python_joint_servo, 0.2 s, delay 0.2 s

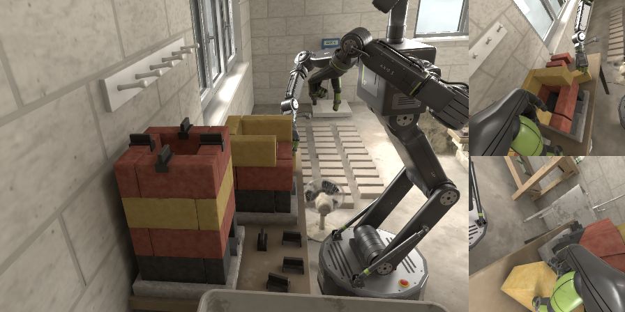R joints 77 49 -115 107 93 -21 -62, 403 -113 95, 31 7 -95, -20 98 1, 32, tips 15 14 125, 16 78 125, 6 45 63, -10 42 56, -22 42 51. L joints 80 82 -46 117 115 -84 -14, 361 299 459, 0 0 -100, -58 82 0, 44, tips 15 -7 124, 15 -87 126, 6 -43 74, -10 -40 66, -21 -39 59. Torso joints 461. Base. Camera 658 1339 813, 0 -90 -44, -100 4 -7
right.servo_j([1.336, 0.855, -2.011, 1.864, 1.628, -0.361, -1.080])
right.gripper.move(0.032)
right.move_thumb(0.015, 0.014, 0.125)
right.move_index(0.016, 0.078, 0.125)
right.move_middle(0.006, 0.045, 0.063)
right.move_ring(-0.010, 0.042, 0.056)
right.move_little(-0.022, 0.042, 0.051)
left.servo_j([1.396, 1.432, -0.811, 2.035, 2.008, -1.473, -0.253])
left.gripper.move(0.044)
left.move_thumb(0.015, -0.007, 0.124)
left.move_index(0.015, -0.087, 0.126)
left.move_middle(0.006, -0.043, 0.074)
left.move_ring(-0.010, -0.040, 0.066)
left.move_little(-0.021, -0.039, 0.059)
torso.move(0.461)
base.move(0.000, 0.000, 0.000)

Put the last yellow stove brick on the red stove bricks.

right.servo_j([1.252, 0.971, -1.909, 1.878, 1.836, -0.433, -1.511])
right.gripper.move(0.017)
right.move_thumb(0.017, 0.045, 0.117)
right.move_index(0.019, 0.046, 0.116)
right.move_middle(0.006, 0.044, 0.063)
right.move_little(-0.021, 0.042, 0.051)
left.servo_j([1.396, 1.434, -0.810, 2.037, 2.009, -1.472, -0.253])
left.move_thumb(0.015, -0.006, 0.125)
left.move_ring(-0.010, -0.040, 0.065)
